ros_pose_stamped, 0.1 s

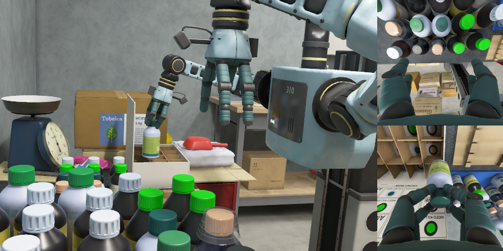R 400 -449 982, 31 2 -95, -4 100 1, 12, tips 19 -14 130, 19 13 130, -19 13 130, -19 -15 130. L 371 288 1137, 0 0 -100, 0 -100 0, 112, tips 19 66 131, 19 -66 131, -19 -66 131, -19 66 131. Base. Camera 570 913 1226, -21 -96 -18, -98 21 6
right_pose: {position: {x: 0.4002, y: -0.4485, z: 0.9822}, orientation: {x: -0.019, y: 0.988, z: 0.006, w: 0.156}}
right_gripper: {position: 0.0116}
right_thumb: {thumb_x: 0.0193, thumb_y: -0.0145, thumb_z: 0.1297}
right_index: {index_x: 0.0186, index_y: 0.0133, index_z: 0.1301}
right_middle: {middle_x: -0.0186, middle_y: 0.0134, middle_z: 0.1303}
right_ring: {ring_x: -0.0186, ring_y: -0.0149, ring_z: 0.1303}
left_pose: {position: {x: 0.3714, y: 0.2876, z: 1.1371}, orientation: {x: -1.000, y: 0.000, z: 0.001, w: 0.000}}
left_gripper: {position: 0.1117}
left_thumb: {thumb_x: 0.0186, thumb_y: 0.0661, thumb_z: 0.1310}
left_index: {index_x: 0.0186, index_y: -0.0661, index_z: 0.1310}
left_middle: {middle_x: -0.0186, middle_y: -0.0661, middle_z: 0.1310}
left_ring: {ring_x: -0.0186, ring_y: 0.0661, ring_z: 0.1310}
base: {forward: 0.0000, left: 0.0000, turn_left: 0.000}

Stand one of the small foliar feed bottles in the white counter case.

right_pose: {position: {x: 0.4000, y: -0.5223, z: 0.9814}, orientation: {x: -0.020, y: 0.988, z: 0.002, w: 0.151}}
right_gripper: {position: 0.0000}
right_thumb: {thumb_x: 0.0190, thumb_y: -0.0078, thumb_z: 0.1272}
right_index: {index_x: 0.0186, index_y: 0.0006, index_z: 0.1251}
right_middle: {middle_x: -0.0186, middle_y: -0.0009, middle_z: 0.1244}
right_ring: {ring_x: -0.0186, ring_y: -0.0003, ring_z: 0.1245}
left_pose: {position: {x: 0.3713, y: 0.2878, z: 1.1370}, orientation: {x: -1.000, y: 0.000, z: 0.001, w: 0.000}}
